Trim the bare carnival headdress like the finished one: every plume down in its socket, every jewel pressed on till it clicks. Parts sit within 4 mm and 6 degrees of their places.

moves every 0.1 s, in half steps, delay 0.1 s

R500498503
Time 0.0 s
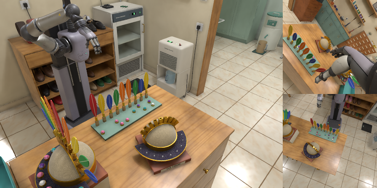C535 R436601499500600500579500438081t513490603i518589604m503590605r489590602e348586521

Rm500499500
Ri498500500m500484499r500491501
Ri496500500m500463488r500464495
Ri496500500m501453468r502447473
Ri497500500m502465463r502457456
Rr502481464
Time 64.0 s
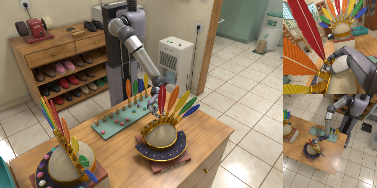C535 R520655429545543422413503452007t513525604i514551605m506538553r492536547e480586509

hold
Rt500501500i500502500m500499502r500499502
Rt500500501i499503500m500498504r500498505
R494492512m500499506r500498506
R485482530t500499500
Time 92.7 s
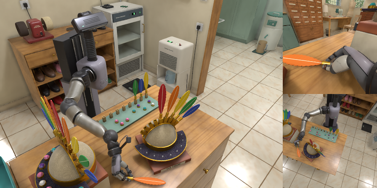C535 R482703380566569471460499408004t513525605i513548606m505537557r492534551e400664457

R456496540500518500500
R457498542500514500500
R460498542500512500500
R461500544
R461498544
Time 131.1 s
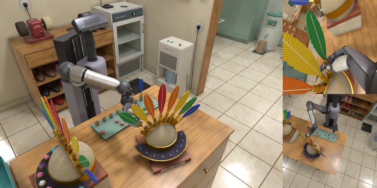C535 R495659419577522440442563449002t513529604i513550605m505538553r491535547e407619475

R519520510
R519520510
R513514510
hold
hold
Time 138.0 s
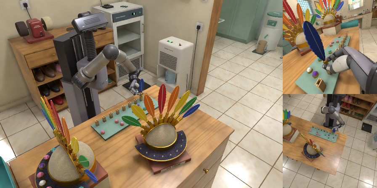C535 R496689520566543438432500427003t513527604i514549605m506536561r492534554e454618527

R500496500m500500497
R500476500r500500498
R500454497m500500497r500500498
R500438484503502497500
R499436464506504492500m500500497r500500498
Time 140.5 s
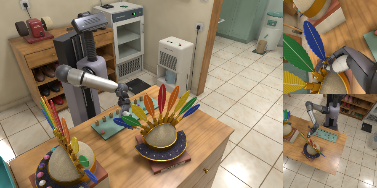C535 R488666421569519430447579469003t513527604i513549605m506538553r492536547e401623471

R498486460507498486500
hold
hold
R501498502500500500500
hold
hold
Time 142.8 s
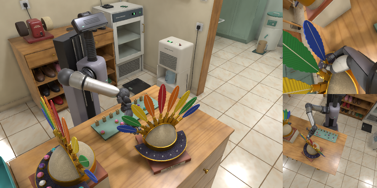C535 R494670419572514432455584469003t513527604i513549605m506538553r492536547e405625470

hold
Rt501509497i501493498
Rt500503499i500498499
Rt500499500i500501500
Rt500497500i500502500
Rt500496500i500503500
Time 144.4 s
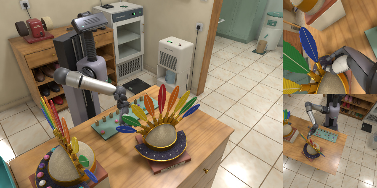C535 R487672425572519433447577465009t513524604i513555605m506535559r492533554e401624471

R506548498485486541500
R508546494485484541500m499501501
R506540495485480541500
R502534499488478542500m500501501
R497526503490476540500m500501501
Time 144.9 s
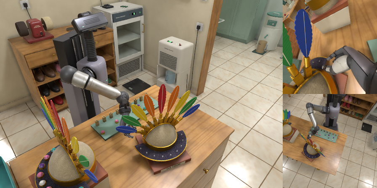C535 R488683424572534440432554450010t513524604i513556605m505536561r492533555e409623472

R495522507491474539500
R496518508493472538500m500500501
R498516507493472538500
R501514507493472538500
R502514506493472538500
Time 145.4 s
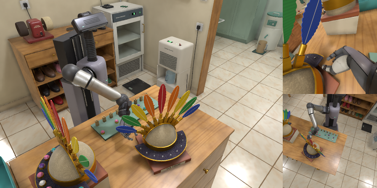C535 R488688426571551451432531434010t513524604i513556605m505536562r492533555e411621474

R501514507494470536500
R500512506496470535500
R498510507496468535500
R499508508497468534500
R495506510497466534500
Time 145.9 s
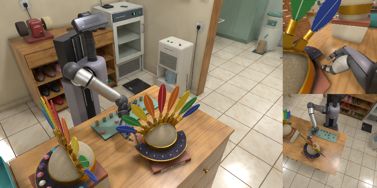C535 R487691427565568465443512419010t513524604i513556605m505536562r492533555e412619475

R491504511499466533500
R486502512499464530500
R482500510501466526500
R484498509501472520500
R488498508500478516500
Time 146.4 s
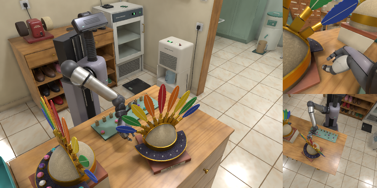C535 R484692430556580479463502407010t513524604i513556605m505536562r492533555e407617477

R492498506
hold
R498498501501498502500
hold
hold
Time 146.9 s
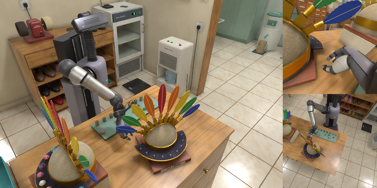C535 R483692430554583483469501405010t513524604i513556605m505536562r492533555e406617477

hold
Rt503501500i499503500m500500501
Rt522511498i499521500m499501512r500500506
Rt538527488i501540494m498525539r499506527
Rt539541474i505553481m497569536r496540545
Rt519548464i508543477m499585511r495577528
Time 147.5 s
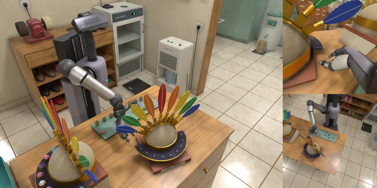C535 R483692430554583483469501405014t543539599i513585604m504546592r490534573e406617477

Rt498540468i507521486m500564488r495577502
Ri505508493
Rt492509493i502499502m501506495
Rt497496504i496483514m500484510r500496502
Rt495482511i493455523m500444513r501464514
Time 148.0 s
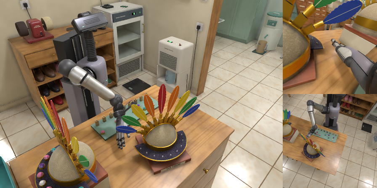C535 R483692430554583483469501405021t550585563i521616587m503623591r486616588e406617477

Rt486470511i494435517m501420485r504428498
Rt475463502i497446506m502435464r505429467
Rt476470494m502469463r504457458
Rt484480494i500489498m501493482
Rt493490497i500495499m500498494
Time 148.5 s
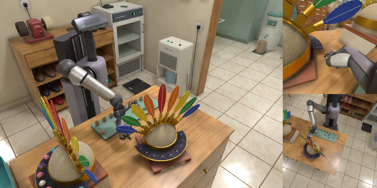C535 R483692430554583483469501405000t524545570i514547606m505537568r491534564e406617477

Rt496495499i500496499m500500496r500499495
R504510505t497497499i501495499r500500496
R511528509
R519544513m500500499
R524552516
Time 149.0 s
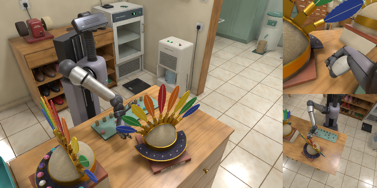C535 R484695431554583483468501405000t517537568i515540605m505537563r491534556e409618476

R526544518
R526530518
R526514518497500500500
R527504519
R531500524500502500500
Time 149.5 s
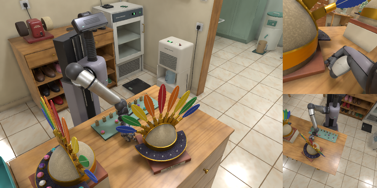C535 R490702434554583482468500405000t517537568i515540605m505537563r491534556e416621475

R538500533500504500500
R549500542500508500500i500498499
R560502549500510500500i501496499
R571504555502510499500i502488497
R579506556502508499500i503482496
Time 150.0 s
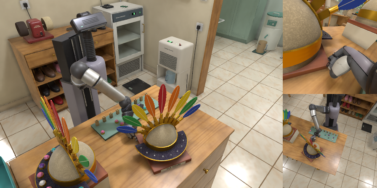C535 R493702439551583477461499408000t517537568i511560608m505537563r491534556e425620479

R585506556503506497500i504472494
R588506554503506497500i505469494
R589506553502504496500i506464492
R591508548502506496500i506462492
R584506544502506496500i507462489
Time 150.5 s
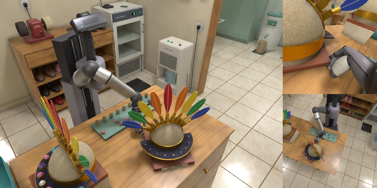C535 R505702448548583471451498413000t517537568i511563608m505537563r491534556e438623485

R585506541503504497500i507461489
R570506533503502497500i507462486
Ri507465486
Ri507464485
Ri507464483
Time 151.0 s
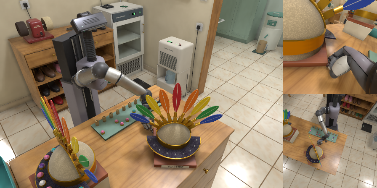C535 R515703453547583469446499416000t517537568i513551607m505537563r491534556e446627488

Ri507466483
Ri506469483
hold
hold
hold
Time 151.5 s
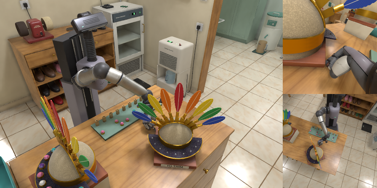C535 R516703453547583470447500415000t517537568i515537603m505537563r491534556e446627488

R514494507
hold
Ri504482488
Ri503486491
Ri503488492
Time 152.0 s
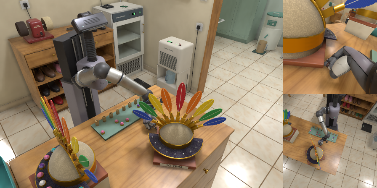C535 R517703454548583471448500415000t517536568i516531601m505537563r491534556e446627489

R504492505i502489493
R488486508i502490494
R472474510i502491495
R465452509i501493496
R462434495500498497500i499505503
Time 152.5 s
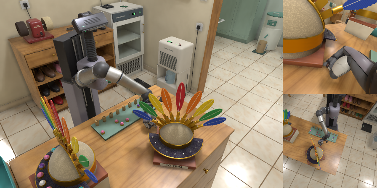C535 R515701455549582471448500414000t517535568i516530600m505537563r491534556e443623488

R459428467501490492500i498508503
R447430437501478483500i498508503
R430434415503470476500i499503501
R420438403504464473500i500502501
R421446394506462474500
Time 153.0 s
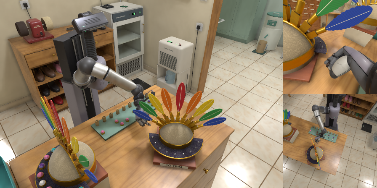C535 R505686444560577479459506409000t517537568i515538604m505537563r491534556e418617479

R433456384507462478500i500502501
R455472373507462484500
R483488365504466492500
R516512368499470498500
R544532376494476505500
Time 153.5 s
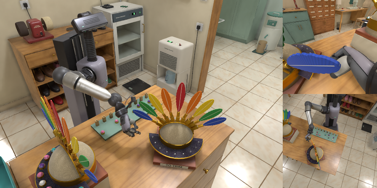C535 R495680419572569501487515402000t517537568i515540605m505537563r491534556e400627468

R568550392491482511500
R579558407488486513500
R578556426488488513500
R570550440488488510500
R561540454489490509500
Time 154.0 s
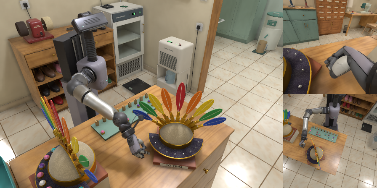C535 R508690397566575505498508400000t517537568i515540605m505537563r491534556e421643463

R548532464492492506500
R531522481
hold
hold
hold
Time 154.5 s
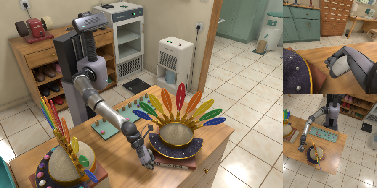C535 R515695391563577505503504400000t517537568i515540605m505537563r491534556e432654465

hold
R502518509
R506536516
R505540525
R505530530
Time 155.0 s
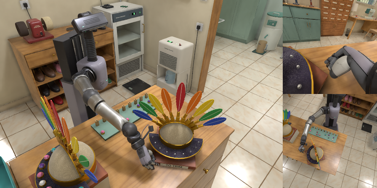C535 R516699393563577504503504400000t517537568i515540605m505537563r491534556e432654465

R503514534
R500506537
R495502541
R492500549501502502500
R487502561501504502500i500496499
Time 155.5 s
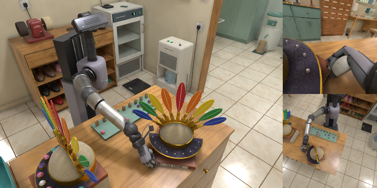C535 R516702399564577504502503400000t517537568i514548607m505537563r491534556e429647465

R483502572501506502500i501488497e499422530
R481504579501506502500i501480496
R480504585501506502500i502471494
R483504591503506503500i503464493
R487504593504506502500i504459492
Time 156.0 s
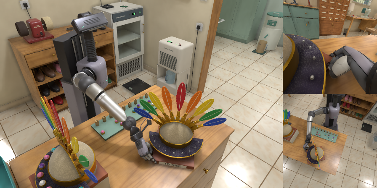C535 R512702409564577500497503400004t517537568i513571608m505537563r491534556e429632471

R495504596503504500500i504455490
R502504595503504500500i506453489
R506504597503504500500i509450487
R513504599503502500500i510447485
R519504599503502500500
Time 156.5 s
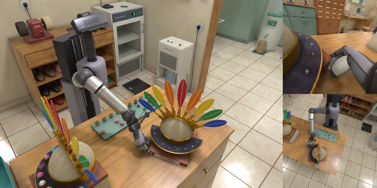C535 R509702423563577496490503401004t517537568i510571608m505537562r491534556e426626475

R523504598503502500500
R526504596503500500500
R528504589504500499500i510446485
R527504569
hold
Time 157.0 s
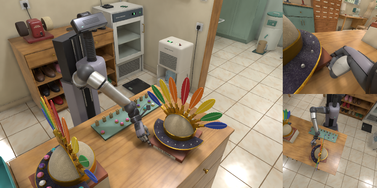C535 R510702436563577492485502401005t517537568i510573607m505537562r491534556e429623478

hold
hold
hold
Ri510447483
Ri510449483
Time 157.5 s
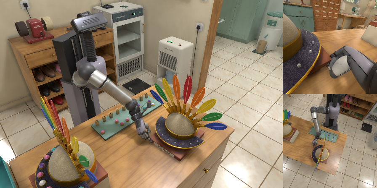C535 R511702439563577492484503401002t517537568i511565608m505537562r491534556e429623479

hold
hold
hold
hold
Ri508467482
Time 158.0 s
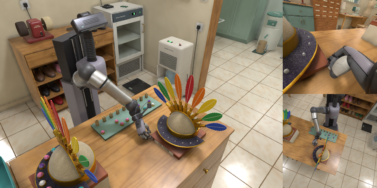C535 R511703439563578493485503401000t517537568i514545606m505537562r491534556e430623479

hold
hold
hold
hold
hold
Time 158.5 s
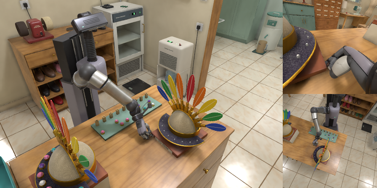C535 R512703440563578495486504401000t517537568i516533602m505537562r491534556e430623479

Ri505483489
Ri504485490
Ri504487491
hold
hold
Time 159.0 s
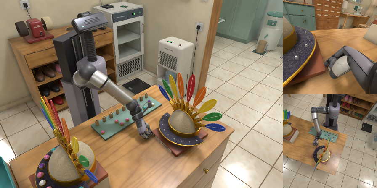C535 R512703441563578495487504401000t517536568i516529600m505537562r491534556e430623479

Ri502492495
Ri502494497
Ri501496498
Ri501496498
Ri501496498
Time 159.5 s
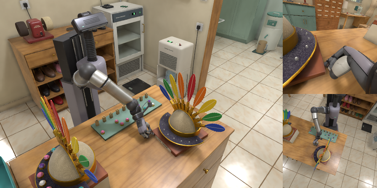C535 R513702442563577495487504401000t517535568i516531601m505537562r491534556e430623479

Ri501497498
R503498503i501497498
R506500510i500498499
R512500521i501497499
R516500528i500498499
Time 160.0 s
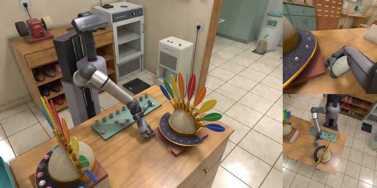C535 R513702442563577495487504401000t517536568i517533602m505537562r491534556e430623479

R524500535i499499499
R528502545500502500500i500498499
R535502557500504500500
R542506564501506502500i501493498
R550508571501506502500
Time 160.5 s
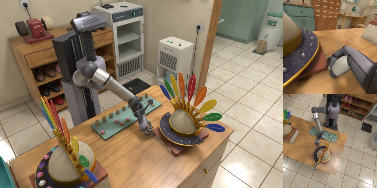C535 R515701448563577491482503402000t517537568i513552607m505537562r491534556e434622482

R555510571501506502500
R561510574503504500500i503477494
R565512576504504499500i505468492
R571512577504502499500
R574510574504500499500i508459489
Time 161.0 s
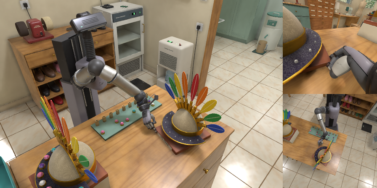C535 R521701459561578485473502404001t517537568i513564608m505537563r491534556e443622490

R571510565503502497500i505460488
R566508562503502497500i506463488
R570508564503502497500i509460486
R573510561504500499500i509458485
R568508555504500499500i509461485
